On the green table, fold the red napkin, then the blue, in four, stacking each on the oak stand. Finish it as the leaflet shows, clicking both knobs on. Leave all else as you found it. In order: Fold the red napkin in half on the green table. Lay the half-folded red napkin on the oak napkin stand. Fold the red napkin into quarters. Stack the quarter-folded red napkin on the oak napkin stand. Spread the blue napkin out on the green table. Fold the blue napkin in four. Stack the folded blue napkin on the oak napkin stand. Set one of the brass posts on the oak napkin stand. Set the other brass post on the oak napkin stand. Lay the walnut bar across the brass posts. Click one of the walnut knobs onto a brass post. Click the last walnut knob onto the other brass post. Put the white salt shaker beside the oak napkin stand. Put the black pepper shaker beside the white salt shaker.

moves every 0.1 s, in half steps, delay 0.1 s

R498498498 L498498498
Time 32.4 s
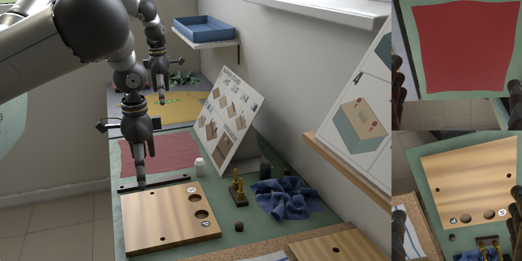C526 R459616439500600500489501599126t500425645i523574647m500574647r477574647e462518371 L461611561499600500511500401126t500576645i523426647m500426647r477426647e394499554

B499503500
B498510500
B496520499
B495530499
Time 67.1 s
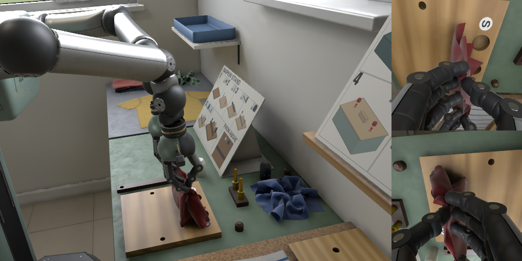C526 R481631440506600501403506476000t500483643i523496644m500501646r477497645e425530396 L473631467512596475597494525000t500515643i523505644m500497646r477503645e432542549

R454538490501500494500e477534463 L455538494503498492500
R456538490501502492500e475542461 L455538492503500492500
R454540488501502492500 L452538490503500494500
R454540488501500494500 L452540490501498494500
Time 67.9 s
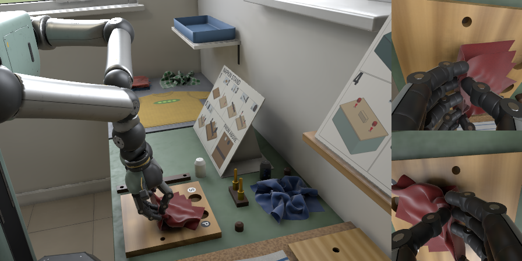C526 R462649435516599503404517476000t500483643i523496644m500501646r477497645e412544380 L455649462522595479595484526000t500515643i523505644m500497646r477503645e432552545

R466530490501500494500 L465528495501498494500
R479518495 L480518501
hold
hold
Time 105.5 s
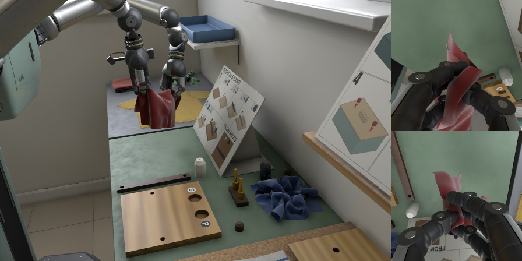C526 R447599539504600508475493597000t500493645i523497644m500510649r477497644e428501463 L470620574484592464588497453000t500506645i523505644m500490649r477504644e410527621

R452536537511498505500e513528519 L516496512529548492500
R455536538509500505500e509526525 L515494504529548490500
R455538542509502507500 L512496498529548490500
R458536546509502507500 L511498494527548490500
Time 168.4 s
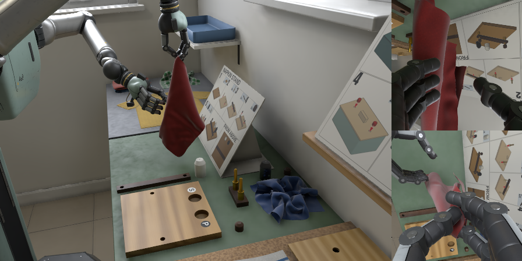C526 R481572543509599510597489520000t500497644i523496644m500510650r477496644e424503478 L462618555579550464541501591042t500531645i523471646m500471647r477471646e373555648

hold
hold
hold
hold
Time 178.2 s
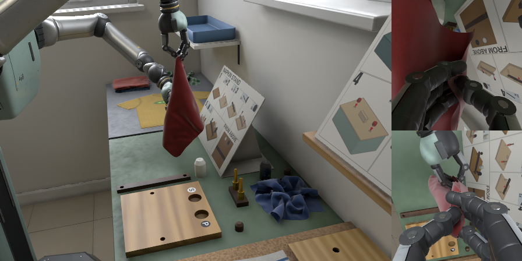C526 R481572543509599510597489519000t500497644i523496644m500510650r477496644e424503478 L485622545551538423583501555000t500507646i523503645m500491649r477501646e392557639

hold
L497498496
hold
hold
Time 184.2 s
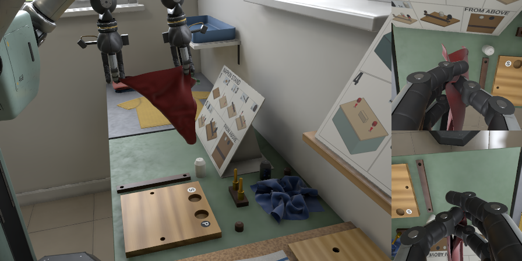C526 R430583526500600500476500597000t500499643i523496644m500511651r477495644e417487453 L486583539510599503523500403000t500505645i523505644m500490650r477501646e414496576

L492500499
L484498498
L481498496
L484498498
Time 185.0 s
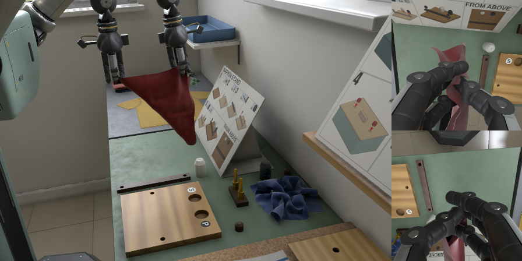C526 R430583526500600500476500597000t500499643i523496644m500512651r477495644e417487453 L483583538510599503524500403000t500505645i523505644m500490650r477504644e413495578

hold
hold
hold
hold
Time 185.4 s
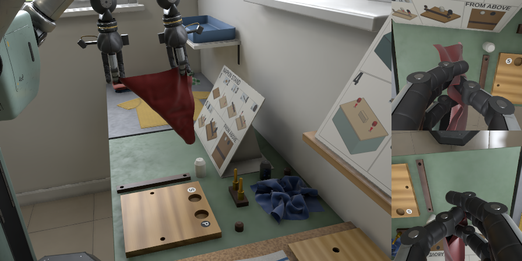C526 R430583526500600500476500597000t500500643i523496644m500512651r477495644e417487453 L482583538510599503524500403000t500505645i523505644m500490650r477504644e413495579

hold
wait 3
Lr500497500
hold
hold
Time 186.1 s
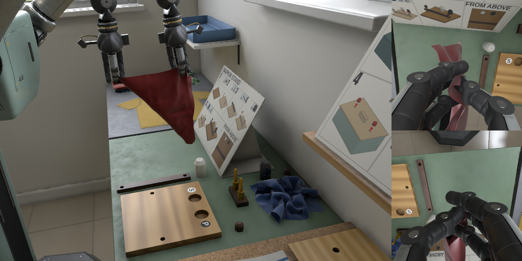C526 R430582526500600500476500597000t500499643i523496644m500512651r477495644e417487453 L482583538510599503524500403000t500505645i523505644m500490650r477503644e413495579

Lr500497500
Lr500497500
Lr500497500
Lr500497500
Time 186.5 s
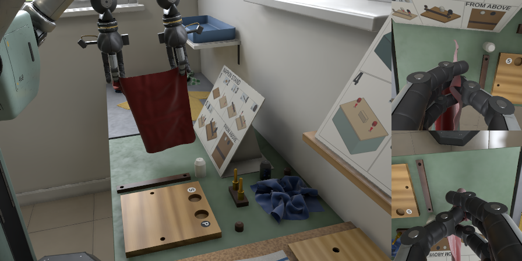C526 R430583526500600500476500597000t500500643i523496644m500512651r477495644e417487453 L482583538510599503524500403000t500505645i523505644m500490650r477499644e413495579

Lr500497500
Lr500497500
Lr500497500
Lr500497500
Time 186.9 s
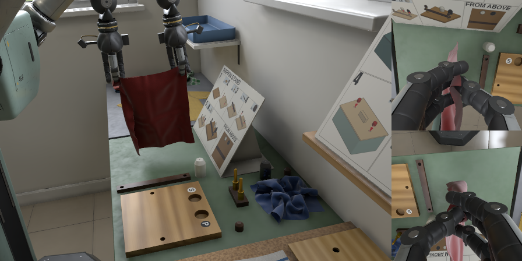C526 R430583526500600500476500597000t500500643i523496644m500512651r477495644e417487453 L482583538510599503524500403000t500505645i523505644m500489650r477496644e413495579

Lr500497500
Lr500497500
Lr500496500
Lr500496501
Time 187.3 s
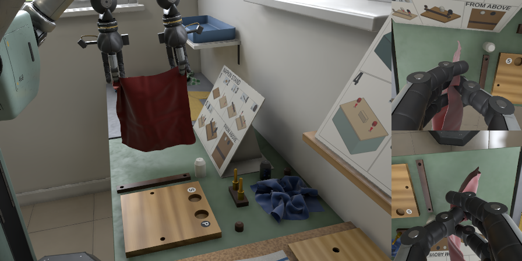C526 R430583526500600500476500597000t500500643i523496644m500512651r477495644e417487453 L482583538510599503524500403000t500505645i523505644m500489650r477493644e413495579

Lr500495501
Lr500495501
Lr500495501
Lr500495501
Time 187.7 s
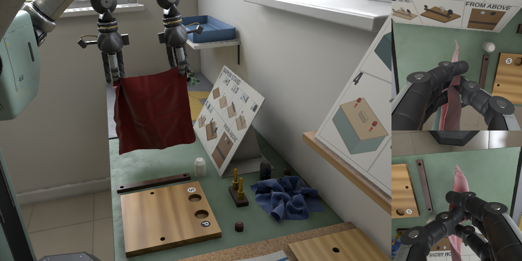C526 R430583526500600500476500597000t500500643i523496644m500512651r477495644e417487453 L482583538510599503524500403000t500505645i523505644m500489650r477487645e413495579

Lr500495501
Lr500495501
Lr500496500
Lr500496500
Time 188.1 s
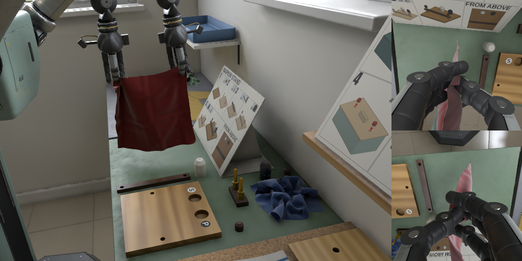C526 R430583526500600500476500597000t500500643i523496644m500512651r477495644e417487453 L482583538510599503524500403000t500505645i523505644m500489650r477482646e413495579

Lr500496500
Lr500495501
Lr500495500
Lr500495500
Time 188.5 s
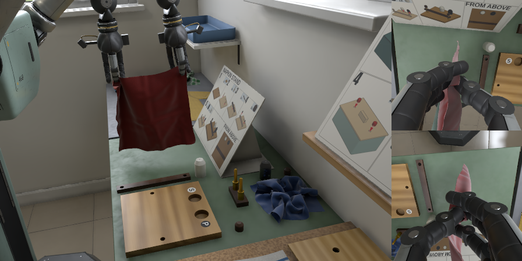C526 R430583526500600500476500597000t500500643i523496644m500512651r477495644e417487453 L482583538510599503524500403000t500505645i523505644m500489650r477477647e413495579

Lr500495500
hold
hold
hold
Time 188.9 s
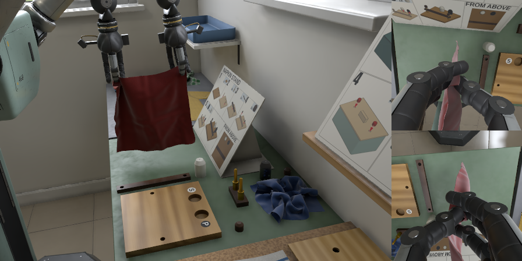C526 R430583526500600500476500597000t500500643i523496644m500512651r477495644e417487453 L482583538510599503524500403000t500505645i523505644m500489650r477472646e413495579

hold
hold
hold
hold
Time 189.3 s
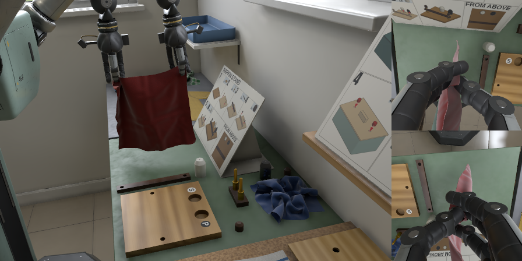C526 R430583526500600500476500597000t500500643i523496644m500512651r477495644e417487453 L482583538510599503524500403000t500505645i523505644m500489650r477471646e413495579

hold
hold
hold
hold
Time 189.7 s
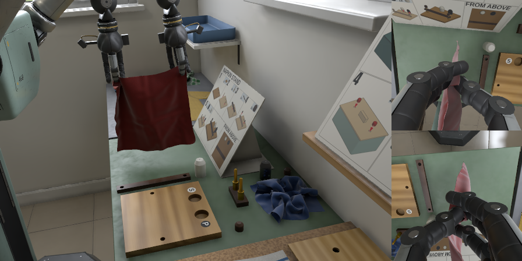C526 R430583526500600500476500597000t500500643i523496644m500512651r477495644e417487453 L482583538510599503524500403000t500505645i523505644m500489650r477471646e413495579

hold
hold
hold
hold
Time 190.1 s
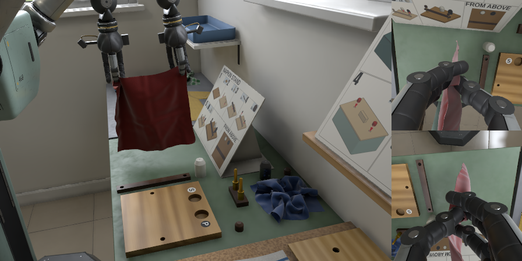C526 R430583526500600500476500597000t500500643i523496644m500512651r477495644e417487453 L482583538510599503524500403000t500505645i523505644m500489650r477471646e413495579

hold
R496512501502500500500 L500512502503500504500
R495528505506500501500 L503528506503500510500
R493544509510500503500 L506544511506500515500
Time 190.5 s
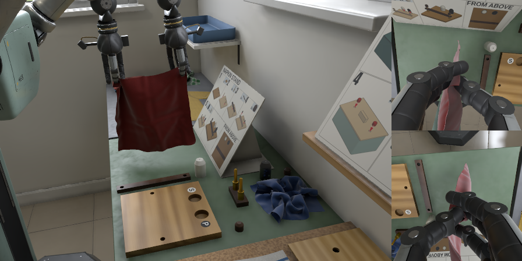C526 R429584526500600501476499597000t500500643i523496644m500512651r477495644e418488453 L483585539508600504524502403000t500505645i523505644m500489650r477471646e413495578

R492552515510500503500 L505554520506500517500
R488554528510500503500e527532519 L498554531508500511500
R483554543508500501500 L490552544507500505500e521536519
R480552549506500501500 L482550551506498501500e517534534
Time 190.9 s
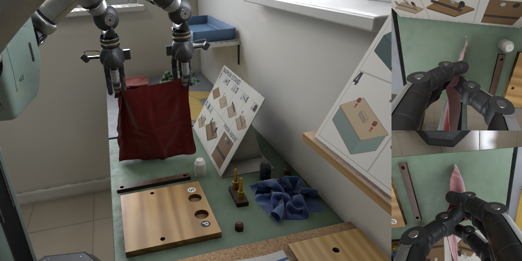C526 R428596531498600509476491597000t500499643i523496644m500512651r477495644e424494454 L483596544498600509523509403000t500504645i523505644m500489650r477471646e419501573

R483550553506500501500 L483550553506500501500
R486548550506500501500 L486548550506500501500
R486550546508500501500 L488550548506500501500e512532531
R488548544508500501500 L488548546506500501500e512538533
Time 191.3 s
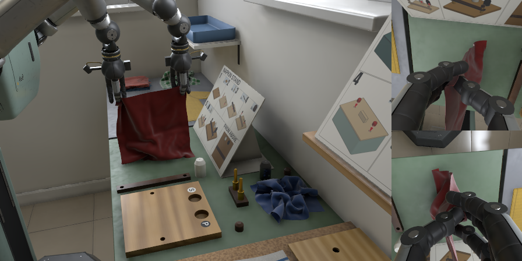C526 R425607543496599513476487596000t500499643i523496644m500511651r477495644e428502464 L480607556496599513524513404000t500504644i523505644m500489650r477471647e421507581

R486548546506500501500 L486550546506500501500e512536529
R484548548506500501500 L486550548506500501500
R484548548508500501500 L486548548506500501500
R486550548508500501500 L486548548506500501500e508538527
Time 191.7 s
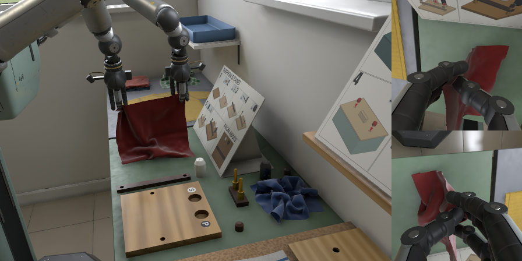C526 R422618553495598517476482596000t500500643i523496644m500512651r477495644e431510473 L478619567495598517524518404000t500504644i523505644m500489650r477471647e423514588

R488548546506500501500 L488548546506500501500e508544529
R487542542506500501500 L487544542506500501500
R487538536506500501500 L489538538506500501500
R491530525 L490528528504500499500
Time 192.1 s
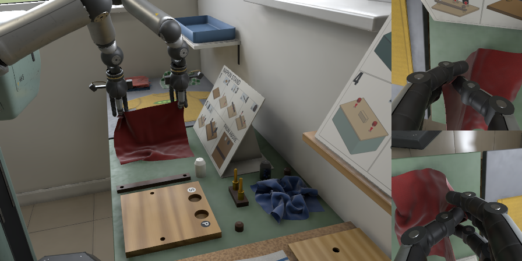C526 R420629564494598521477478595000t500500643i523496644m500512651r477495644e431520482 L476629577494597521523522405000t500504644i523505644m500489650r477471647e424521594

R492520519504500499500 L492520519504500499500
R493510511 L495508509
L498502500
hold
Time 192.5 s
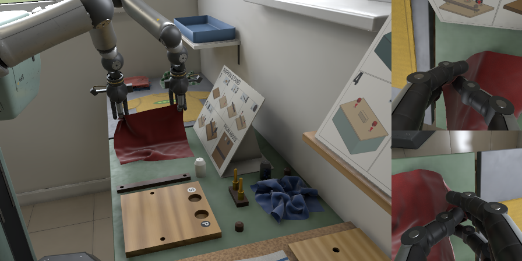C526 R419633568494597523477476594000t500500643i523496644m500512651r477495644e431525486 L475633581494597523523524406000t500504644i523505644m500489650r477471647e424523595

L498498498
hold
hold
R500502488500502500500 L500500482
R503506475e506498487 L501504464498502500500
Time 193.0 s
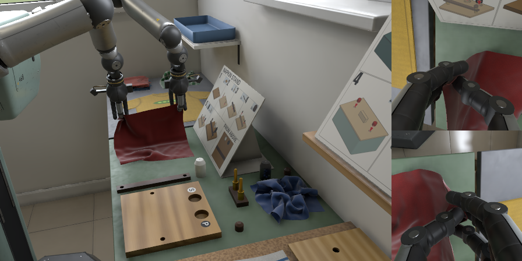C526 R419633568494597523477476594000t500500643i523496644m500512651r477495644e431525486 L475633581494597524523524406000t500504644i523505644m500489650r477471647e424524596

R505512463498504500500 L503508447498504500500
R506516455498504500500 L506510437498504500500
R508518451498504502500 L508514434498504500500
R509522448498504502500 L510518434498504500500
